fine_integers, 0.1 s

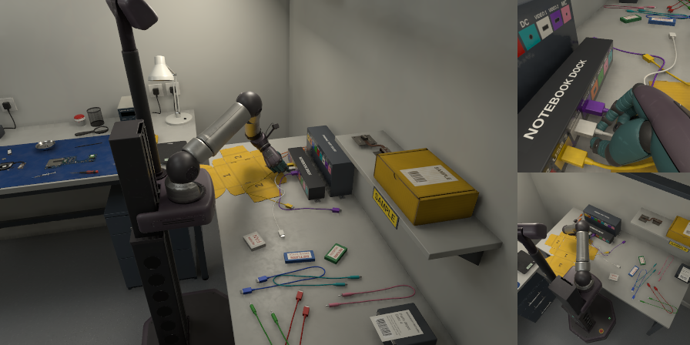R 509 325 881, 61 0 -79, 0 -100 0, 2, tips 16 33 125, 16 56 125, 6 43 74, -10 40 66, -21 39 59. Base. Camera 152 -1165 1819, 12 84 -53, 98 -17 -4
50940,32450,88113,29718,9,10154,207,1581,3270,12459,1611,5637,12453,645,4317,7438,-1018,3998,6599,-2146,3940,5924,0,0,0

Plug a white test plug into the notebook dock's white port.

50835,32374,88126,29719,92,10207,237,1635,3226,12398,1711,5536,12308,641,4309,7438,-1036,4010,6598,-2124,3940,5927,0,0,0
